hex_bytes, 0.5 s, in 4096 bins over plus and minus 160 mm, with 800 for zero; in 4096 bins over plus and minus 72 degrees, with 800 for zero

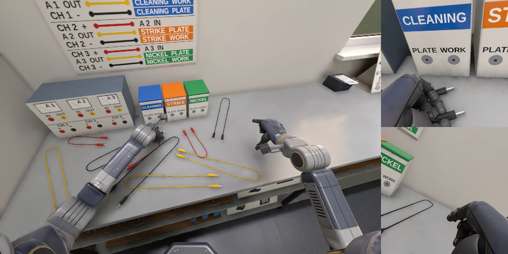R 275 476 422, -15 87 47, 0 -48 88, 72, tips 15 -12 123, 16 105 124, 6 44 74, -10 40 66, -21 39 60. L -154 588 514, 38 87 31, 63 0 -78, 0, tips 18 -35 105, 19 -57 107, 6 -43 67, -10 -40 60, -21 -39 54. Base. Head 0 46. Camera 584, 0 72 70, 100 0 0

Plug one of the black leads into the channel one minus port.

80080080080080080041D8008008008008008008008008008008008008008008008697FE759800800800FF68008008008008008008017F27D67F57EC7F17FF7F37F4800800800800800
